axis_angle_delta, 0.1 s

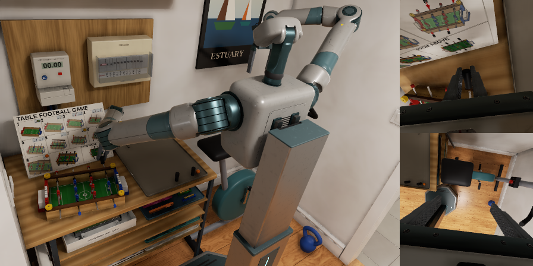R 462 -387 1376, 0 0 -100, 0 -100 0, 128. L 672 401 889, -4 32 -95, -17 -94 -31, 20. Base. Camera -569 806 1903, 65 -54 -53, -57 -81 14

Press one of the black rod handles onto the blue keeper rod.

right position: 0.0 0.0 0.0; rotation: -0.37 -0.93 -0.03 0.1
left position: 0.0 0.0 0.0; gripper: 0.0
base: 0.0 0.0 0.0
